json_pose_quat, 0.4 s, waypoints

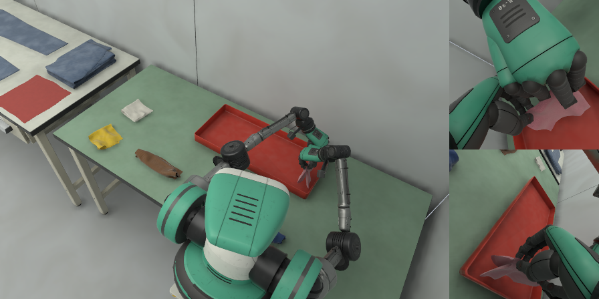R 596 -18 157, 25 -3 -97, 0 100 -3, 0, tips 15 40 124, 23 53 125, 6 52 125, -10 43 56, -22 42 51. L 678 -20 155, 12 -5 -99, 0 100 -5, 0, tips 16 -35 124, 24 -50 125, 6 -48 125, -10 -43 56, -22 -42 51. Base. Camera -342 -210 1274, 55 36 -76, 57 -82 3
{"right": {"position": [0.596, -0.018, 0.157], "rotation": [0.124, -0.001, 0.992, -0.015], "gripper": 0.000, "thumb": [0.015, 0.040, 0.124], "index": [0.023, 0.053, 0.125], "middle": [0.006, 0.052, 0.125], "ring": [-0.010, 0.043, 0.056], "little": [-0.022, 0.042, 0.051]}, "left": {"position": [0.678, -0.020, 0.155], "rotation": [0.060, 0.001, 0.998, -0.023], "gripper": 0.000, "thumb": [0.016, -0.035, 0.124], "index": [0.024, -0.050, 0.125], "middle": [0.006, -0.048, 0.125], "ring": [-0.010, -0.043, 0.056], "little": [-0.022, -0.042, 0.051]}, "base": [0.000, 0.000, 0.000]}

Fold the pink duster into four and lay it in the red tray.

{"right": {"position": [0.596, -0.017, 0.150], "rotation": [0.126, -0.004, 0.992, -0.031], "thumb": [0.021, 0.077, 0.103], "index": [0.020, 0.035, 0.116], "middle": [0.005, 0.034, 0.114], "little": [-0.021, 0.042, 0.051]}, "left": {"position": [0.678, -0.018, 0.148], "rotation": [0.060, 0.000, 0.997, -0.038], "thumb": [0.020, -0.074, 0.104], "index": [0.019, -0.034, 0.116], "middle": [0.004, -0.029, 0.113], "little": [-0.021, -0.042, 0.051]}}
